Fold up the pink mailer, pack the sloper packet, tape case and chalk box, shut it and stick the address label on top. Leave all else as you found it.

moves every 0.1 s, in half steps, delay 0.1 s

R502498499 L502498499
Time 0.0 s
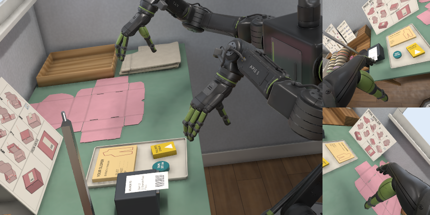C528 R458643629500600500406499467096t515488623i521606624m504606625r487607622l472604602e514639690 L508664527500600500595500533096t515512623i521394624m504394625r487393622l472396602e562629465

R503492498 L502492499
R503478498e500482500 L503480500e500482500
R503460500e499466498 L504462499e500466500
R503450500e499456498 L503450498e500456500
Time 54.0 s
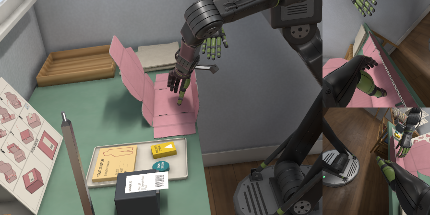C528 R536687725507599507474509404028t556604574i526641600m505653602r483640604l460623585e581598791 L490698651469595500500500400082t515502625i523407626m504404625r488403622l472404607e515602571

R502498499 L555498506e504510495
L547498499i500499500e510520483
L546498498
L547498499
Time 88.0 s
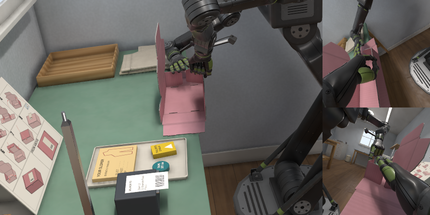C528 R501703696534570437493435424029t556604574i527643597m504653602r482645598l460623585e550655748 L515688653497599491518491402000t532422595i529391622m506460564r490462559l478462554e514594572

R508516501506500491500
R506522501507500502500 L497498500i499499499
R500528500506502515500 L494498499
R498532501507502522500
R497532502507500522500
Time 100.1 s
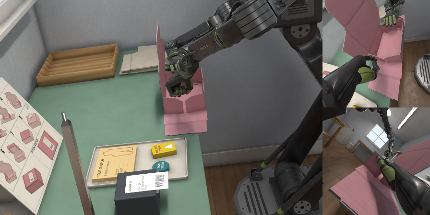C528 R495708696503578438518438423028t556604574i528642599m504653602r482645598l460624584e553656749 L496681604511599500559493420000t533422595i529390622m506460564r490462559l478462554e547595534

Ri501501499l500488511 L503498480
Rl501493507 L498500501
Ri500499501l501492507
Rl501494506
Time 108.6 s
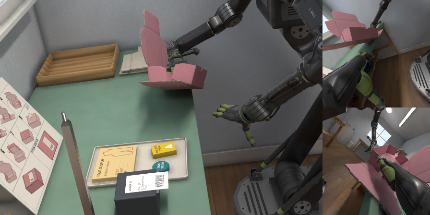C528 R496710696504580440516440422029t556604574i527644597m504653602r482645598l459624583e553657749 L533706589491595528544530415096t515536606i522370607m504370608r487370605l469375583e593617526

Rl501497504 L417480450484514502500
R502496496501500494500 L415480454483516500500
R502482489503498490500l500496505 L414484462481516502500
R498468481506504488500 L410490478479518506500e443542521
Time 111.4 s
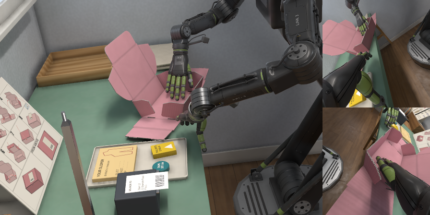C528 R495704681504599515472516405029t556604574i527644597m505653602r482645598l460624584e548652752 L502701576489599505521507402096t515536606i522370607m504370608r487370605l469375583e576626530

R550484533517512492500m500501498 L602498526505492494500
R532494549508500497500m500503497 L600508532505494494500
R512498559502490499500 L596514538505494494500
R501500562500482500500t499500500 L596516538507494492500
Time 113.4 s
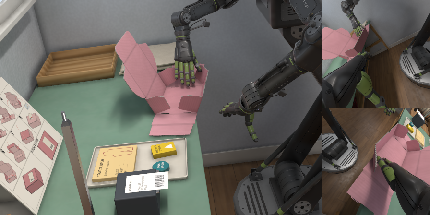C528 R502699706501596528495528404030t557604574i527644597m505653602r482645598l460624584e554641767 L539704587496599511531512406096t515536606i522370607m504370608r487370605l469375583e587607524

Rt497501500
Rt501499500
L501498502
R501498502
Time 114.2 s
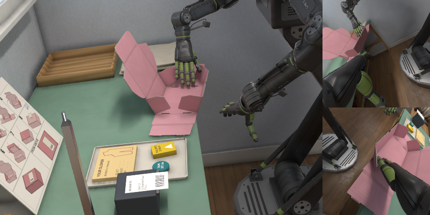C528 R502699706501596528495528404029t554604574i527644597m505653602r482645598l460624584e554641768 L539704587496599511531512406096t515536606i522370607m504370608r487370605l469375583e587607524

R494510489494502499500 L459448496492506506500t500488510
R492518486493502500500t501500500 L438424494488508511500i500513510m500512510r500512509l502509509
R494524492t502499500 L432416494487508512500t500492506i500514509m500512508r500513508l501511509
R498520497 L432422504488508511500t500495503i500513508m500512507r500512507l500511509
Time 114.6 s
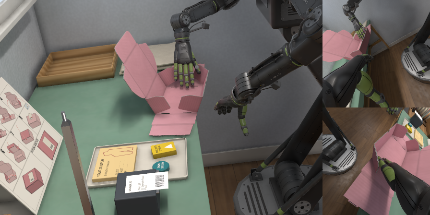C528 R501701704502597525494525403029t556604574i527644597m505653602r482645598l460624584e553643766 L531695586492599506527508404096t515527615i521381617m504381618r487381614l472384593e585602523

Rm499500500 L438436524490508510500t500496502i500514506m500513505r500512505l500510508
L442454549494510509500t500496502i500515504m500512503r500512502l500509506
R503506500504500499500t499500500 L446470571496510508500t500495503i500511501m500511501r500510501l501510505e468602521
Rm499498502 L448478587496508508500t500492504i500500499m500506500l500504502e450610533
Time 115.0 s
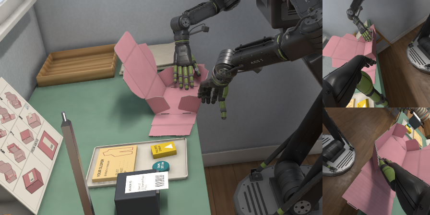C528 R500703704501597522494522403031t557603574i527644597m505655600r482645598l460624584e554644766 L517681590485599500520503402096t515520619i521401626m504396625r487396621l472397603e583608524

L448480594496508508500t500491504m500505500r500504500l500503501e435604544
Rm499497504 L450482596496510508500t500488503i500499499
Rm499496505 L450482593496510508500t500490502
Rm498495505 L456488594498510507500t500492501l500501501
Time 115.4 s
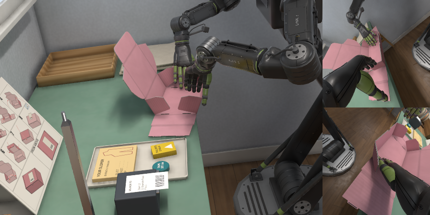C528 R500703704501597522494522403031t555604574i527644597m505656599r482645598l460624584e554644766 L506677609479598498513500401092t515510623i521402625m505404625r487404621l472403606e570630533

Rm498496505 L466500598499508506500t500491502i500504501m500502500
Rm498495506 L474510602501508504500t500498500i500501500m499500500
L479512601501508504500
Rm498494506 L481516597501506504500
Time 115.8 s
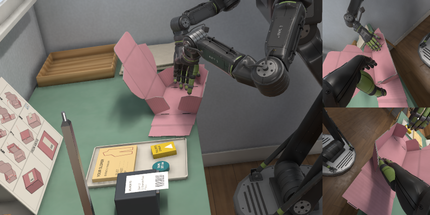C528 R500703703501598522494522403031t555604574i527644597m505656599r482645598l460624584e554644766 L497677630476597498506499400079t515500625i521406626m504406625r487404621l472404606e554643549

Rm498494506 L483522590501506504500i500499500m500499500
Rm498493507 L494542565
L510574520
L526586488501502502500
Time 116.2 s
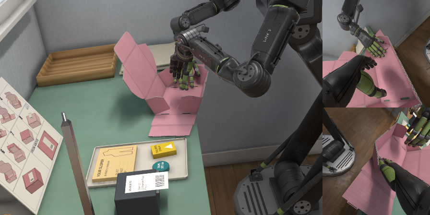C528 R500703703501598522494522403030t555604574i527644597m504655599r482645598l460624584e554644765 L494683649473596498502499400082t515502624i521405626m504405625r487404621l472404607e545650564

L535578476
Rm499493508 L539550478501500502500
Rm499493508 L545524486501496502500
L545504496500494500500
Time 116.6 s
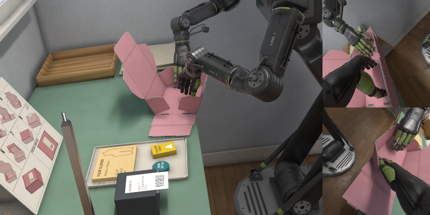C528 R500703703501598522494522403030t555604574i527644597m504654600r482645598l460624584e554644765 L500699646473596499502499400082t515502624i521405626m504404625r487404621l472404607e554654561

Rm499493508 L538498504500492500500
Rm499492509 L533498507500492500500
L528498507500492500500
L521498504
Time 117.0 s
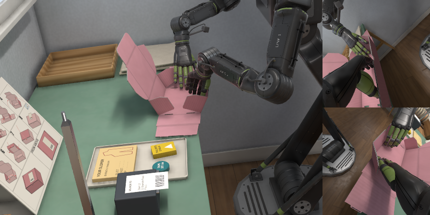C528 R500703703501598522494522403030t555604574i527644597m505654601r482645598l460624584e554644766 L508700646472596498507500400082t514502624i521405626m504404625r487404621l472404607e561656559

Rm497492509 L510498503t502500501
L483496500500500503500
L442490496498504511500
Rm496493507 L415488494499508518500t501500500
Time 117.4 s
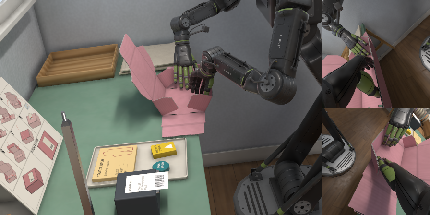C528 R500703703501598521494521402030t555604574i527644597m506654602r482645598l460624584e554644766 L509699647472596497509500400083t515502625i521405626m504404625r487404621l472404607e561657560

Rm496494507 L410496498499508518500
L432514499498504514500
Rm496492508 L463534501
R502490503m496488511 L489536498t499500500
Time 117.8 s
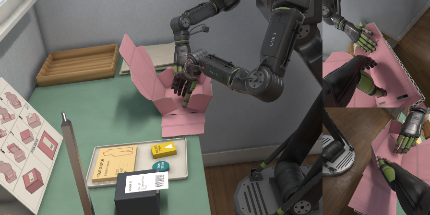C528 R500703703501598521494521402030t555604574i527644597m505654601r482645598l460624584e554644766 L491699646461592497504499400082t516502625i521405626m504404625r487404621l472404607e553655562

R504464502m496489510 L499524496i501500500
R503456500m498493505
R499474498m501505495 L499520496494498499500
Rm502508493 Lt500497501i502503501m500501500
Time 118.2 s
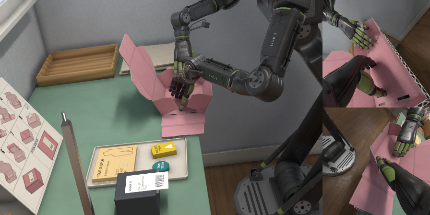C528 R501697703501597523494523403025t555604574i527644597m501643611r482645598l460624584e553642767 L489701647459591501504502400083t515502625i519404625m504404625r487404621l472404607e554655563

Rm503506494 Lt501491501i502505501m500503500
Rm502504496 Lt501485501i502508501m500504500
Lt501482501i502510501m500504500
Rm500502498 Lt502486500i502509501
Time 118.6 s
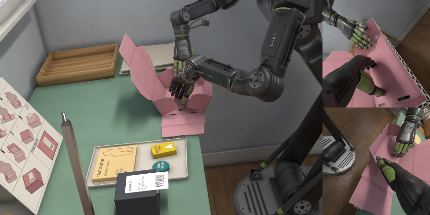C528 R501697703501597524494524403029t555604574i527644597m504651604r482645598l460624584e553642766 L489701647459591501504503400077t513498625i519405625m504407625r487404621l472404607e554655563

R496498498 Lt503494500i502506501m501500500
Lt503501500i501504501m500498500
Lt503505500i501502501
Lt502507500i501501501m500498500
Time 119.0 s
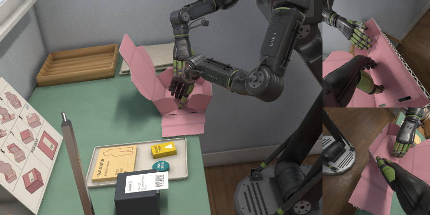C528 R500697703501597524494524403030t555604574i527644597m504653602r482645598l460624584e552642766 L489701647459591501503503400067t513489625i519407625m504408625r487404621l472404607e554655563

Lt502508500
R497494500500498500500 Lt502508499i502500500m500498500
R494468499497490500500 Li502500500
R496436501496488501500 Li502500500
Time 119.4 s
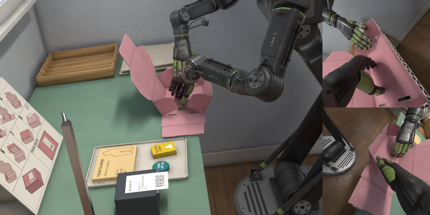C528 R500696703501597524494524403030t555604574i527644597m504653602r482645598l460624584e552642766 L489701647459591501503503400075t513496625i519406626m504406625r487404621l472404607e554655563

R519422516490502500500 Lt502503500i502500500
R547428532484520499500
R573456540486528498500
R589484541490528497500
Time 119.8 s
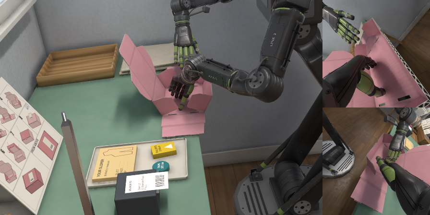C528 R504682706501599517492517402030t555604574i527644597m504653602r482645598l460624584e556635774 L489701647459591501503503400078t513498625i519405625m504405625r487404621l472404607e554655563

R597502539494526495500
R601508537494524495500
R599508535496524495500
R591506531496522495500
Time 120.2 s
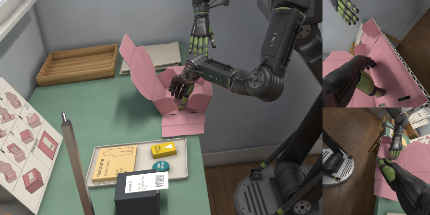C528 R525681715505599510474511404030t555604574i527644597m504653602r482645598l460624584e576617787 L489701647459591501504503400079t514499625i519405625m504405625r487404621l472404607e554655563

R557504519498514497500
hold
R497500500499500498500
hold
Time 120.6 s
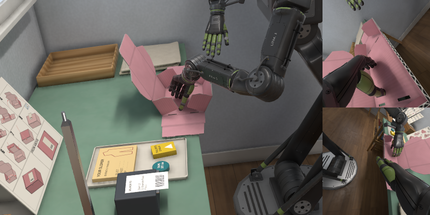C528 R538682719508599508464510407030t555604574i527644597m504653602r482645598l460624584e581597791 L489701647458591501504503400079t514499625i519405625m504405625r487404621l472404607e554655563

hold
hold
Rt501498503i501496505m500491509r500498502
Rt499492510i502488512m500452525r502472519l501490509
Rt493485516i502474520m501403507r505419517l506452521
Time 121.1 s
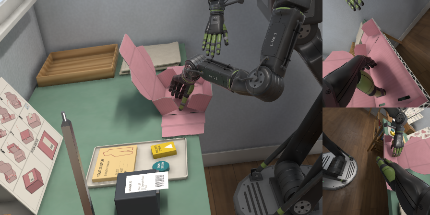C528 R538682719508599508464510407029t556603575i527643598m504652604r482644598l460624584e581597791 L489701647459591501504503400079t514500625i519405625m504405625r487404621l472404607e554655563

Rt483480516i501473518m501399459r507398477l515419499
Rt479483510i501481511m501437439r506426442l516426464
Rt484489506i500490505l518463454
Rt493495501i500495502l507494468
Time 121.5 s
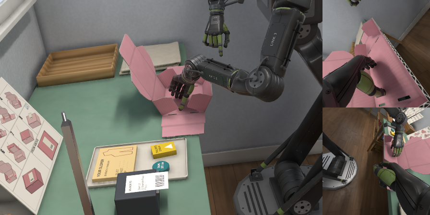C528 R538682719508599508464510407000t540584593i529615619m505540581r489539585l472543587e581597791 L489701647459591501504503400079t514500625i519405625m504405625r487404621l472404607e554655563

Rt499497501m500501495r500500494l500500491
R492500496502500499500r500500498l500500497
R459506489507504500500t500499500l500501498
R423512481512508499500r500500499l500500498e474624479
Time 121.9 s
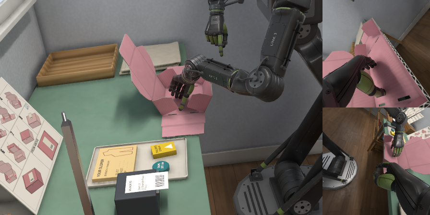C528 R537682719509599508464511407000t533579595i529610621m506540564r490538560l478537557e581598791 L489701647459591501504503400079t514500625i519405625m504405625r487404621l472404607e554655563

R407516477515510496500l500500498
R408518474515510496500l500500499
R426530468509508496500
R444540462502506496500
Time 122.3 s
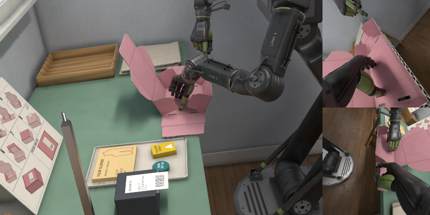C528 R520685715511598516458520411000t533578595i529610621m506541564r490538559l478537554e573625784 L489701647459591501504503400080t514500625i519405625m504405625r487404621l472404607e554655563

R451530459498506494500
R451510455497506490500
R461500445496508488500
R476500435496508491500
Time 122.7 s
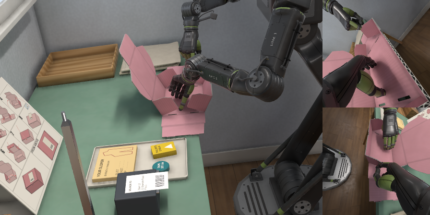C528 R509691706518597516456522413000t533578595i529610621m506541564r490538559l478537554e562639773 L489701647459591501504502400080t514500625i519405625m504405625r487404621l472404607e554655563

R500500434497506492500
R515498444498504494500
R506500488499502498500
R485498536500500503500i500500501
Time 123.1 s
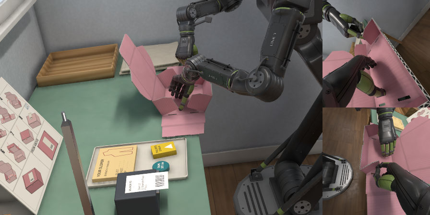C528 R508691693525596512453523415000t533578595i528609621m506541564r490538559l478537554e555646765 L489701647459591501504503400080t514500625i519405625m504405625r487404621l472404607e554655563

R477494565500510503500i500501500
R476490568496524501500
R468492557495530496500
R455496544495530494500
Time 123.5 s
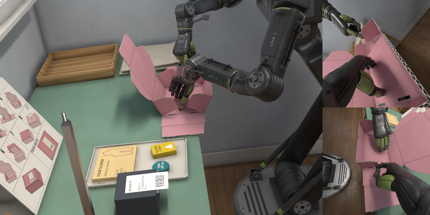C528 R504690703525596509446521419000t533578595i529610621m506541564r490538559l478537554e559641770 L489701647459591501504502400080t514500625i519405625m504405625r487404621l472404607e554655563

R441500532497530492500
R436504521497530492500
R446506498498528494500
R468510474500528497500
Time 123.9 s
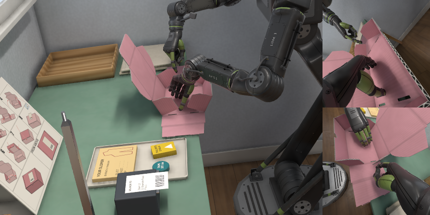C528 R493690710531595499430522432000t533578595i529610621m506541564r490538559l478537554e557641770 L489701647459591501504503400080t514500625i519405625m504405625r487404621l472404607e554655563

R501506454503524500500
R528502444505520504500
R530500437505516506500
R516500432504516505500
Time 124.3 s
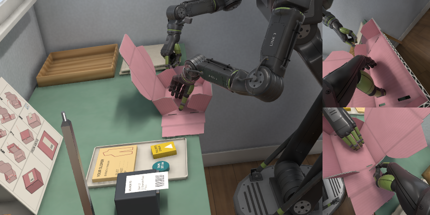C528 R492691702531595495419524446000t533578595i529610621m506541564r490538559l478537554e555645766 L489701647459591501504503400080t514500625i519405625m504405625r487404621l472404607e554655563

R497498440502514503500
R485498456502508503500
R494500502500500500500i501500500
R509500548497494500500
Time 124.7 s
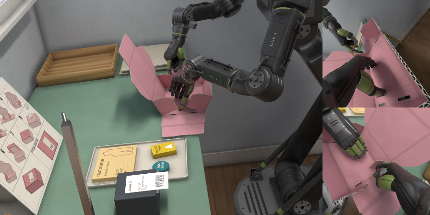C528 R493691690527596494413522455000t533578595i528610621m506541564r490538559l478537554e553650759 L489701647459591501504503400080t514500625i519405625m504405625r487404621l472404607e554655563

R509492571496486508500
R503484570495478516500 L501520494
R498480570494476519500
R494482565493476520500
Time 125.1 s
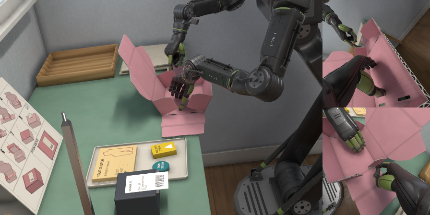C528 R494689702522597494417516446000t533578595i529610621m506541564r490538559l478537554e559644768 L489701647459591501504502400080t514500625i519405625m504405625r487404621l472404607e554655563

R485480554488476521500
R475478544486476521500
R471476537484476519500
R472476536484474519500
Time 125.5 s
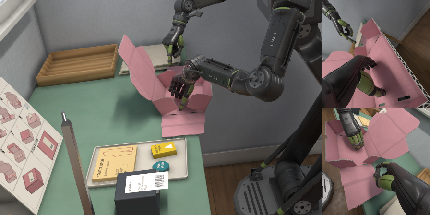C528 R490685714508599489427499432000t533578595i529610621m506541564r490538559l478537554e566636777 L489701647459591501504502400080t514500625i519405625m504405625r487404621l472404607e554655563

R471476537484474522500
R469478536484476522500
R460486530484478519500
R448498521485480516500
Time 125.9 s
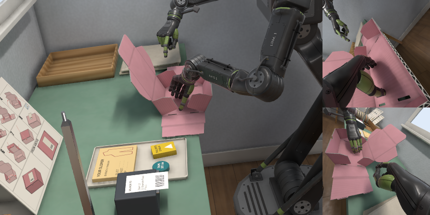C528 R484680722496598478442480421000t533578595i529610621m506541564r490538559l478537554e567634778 L489701647459591501504503400080t514500625i519405625m504405625r487404621l472404607e554655563

R429514509482486513500
R413530498483490510500
R408536492484492509500
R413534488487494510500
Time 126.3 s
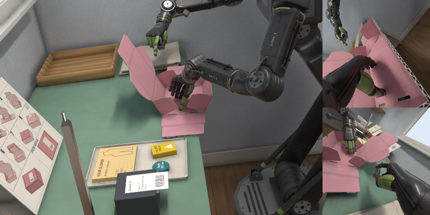C528 R469682724489593465455464419000t533578595i529610621m506541564r490538559l478537554e556642769 L489701647459591501504503400080t514500625i519405625m504405625r487404621l472404607e554655563

R444520459492496506500
R481504422
R520478430e526510511
R552452463e551498544
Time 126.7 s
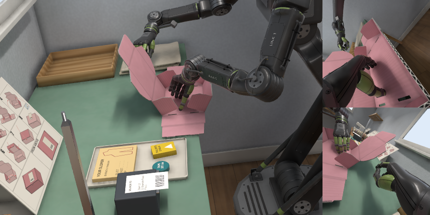C528 R457686714487590457459456420000t533578595i529610621m506541564r490538559l478537554e544646756 L489701647459591501503503400080t514500625i519405625m504405625r487404621l472404607e554655563

R569442488e565488559
R572448496
R560468497i499500500
R542486496
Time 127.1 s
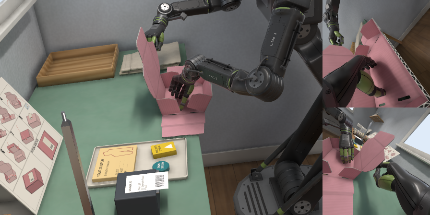C528 R470676709486590459459457420000t533578595i529610621m506541564r490538559l478537554e556644767 L489701647459591501504503400080t514500625i519405625m504405625r487404621l472404607e554655563

R522496496
hold
R490502500i501500500
R474502502
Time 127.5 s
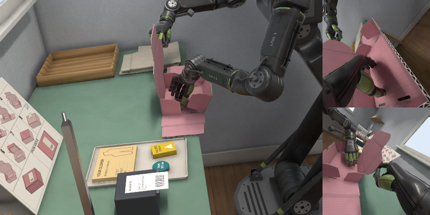C528 R476674709486590458459456420000t533578595i528610621m506541564r490538559l478537554e561643770 L489701647459591501504503400080t514500625i519405625m504405625r487404621l472404607e554655563

R465504507
R462506516
R468508547
R484508578
